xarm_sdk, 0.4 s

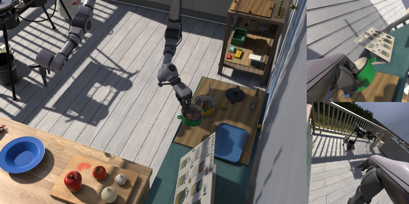R 576 -420 260, 13 -3 -99, -84 -53 -9, 96, tips 15 -12 123, 26 105 124, 5 106 125, -16 106 122, -40 102 103. L 531 369 158, 28 29 -91, -63 -67 -40, 0, tips 15 -40 123, 21 -53 125, 5 -52 125, -12 -42 57, -28 -39 51. Base. Camera 1830 454 1500, -69 -14 -71, -20 98 1
right.set_servo_cartesian([576.2, -419.6, 260.2, -174.8, -5.3, -58.4])
right.set_gripper_position(850)
right.move_thumb(15.0, -12.0, 123.1)
right.move_index(25.9, 105.4, 124.4)
right.move_middle(5.0, 106.3, 125.3)
right.move_ring(-16.1, 106.2, 121.7)
right.move_little(-39.7, 102.0, 103.2)
left.set_servo_cartesian([530.6, 369.0, 157.7, -156.1, -0.3, -43.3])
left.set_gripper_position(0)
left.move_thumb(14.8, -40.1, 123.0)
left.move_index(20.9, -52.9, 124.7)
left.move_middle(5.0, -51.8, 124.9)
left.move_ring(-11.7, -41.7, 56.5)
left.move_little(-27.6, -39.5, 51.4)
base.move(0.0, 0.0, 0.0)

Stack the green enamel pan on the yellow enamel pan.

right.set_servo_cartesian([576.4, -419.5, 260.4, -174.8, -5.4, -58.4])
left.set_servo_cartesian([490.3, 381.6, 219.2, -155.7, -0.4, -29.9])
left.move_thumb(20.0, -73.4, 104.4)
left.move_index(18.9, -33.9, 114.7)
left.move_middle(5.0, -33.0, 113.0)
left.move_ring(-11.6, -42.1, 56.1)
left.move_little(-27.3, -39.5, 51.3)
